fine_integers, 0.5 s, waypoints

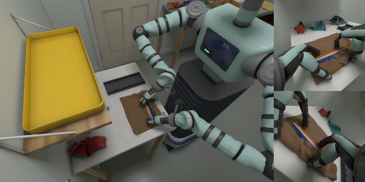R 425 -19 15, 2 0 -100, 100 0 2, 57, tips 13 4 105, 18 74 105, 4 74 105. L 427 79 26, -15 -59 -79, -99 11 11, 78, tips 12 6 104, 18 -85 106, 3 -85 105. Base. Camera 676 337 709, -26 -53 -80, -91 40 3
42488,-1873,1506,22079,22161,216,5746,1256,406,10470,1784,7403,10523,350,7422,10540,42660,7945,2564,17404,-18630,4609,7816,1241,577,10444,1810,-8509,10559,314,-8489,10541,0,0,0

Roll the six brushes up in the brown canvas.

42495,-1882,1498,22083,22164,223,5759,1253,391,10394,1846,7432,10524,351,7424,10542,42273,7820,1646,17253,-19465,6346,7864,1249,590,10447,1801,-8488,10571,318,-8551,10535,-14,0,0
